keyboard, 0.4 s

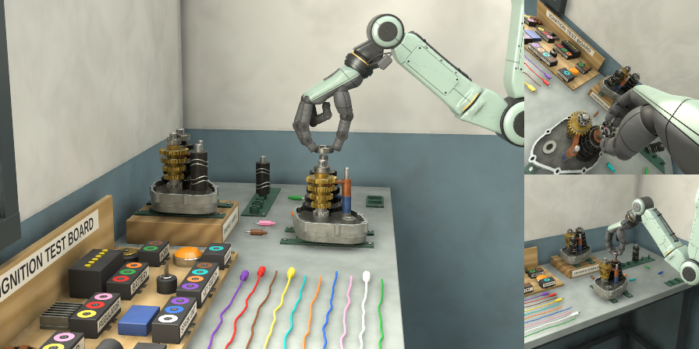R 131 257 1542, 0 100 0, -100 0 2, 33, tips 19 30 149, 31 82 150, 8 82 150, -13 52 68. Base. Camera 457, 0 21 98, 100 0 0

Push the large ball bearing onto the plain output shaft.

> a1 f7 x15
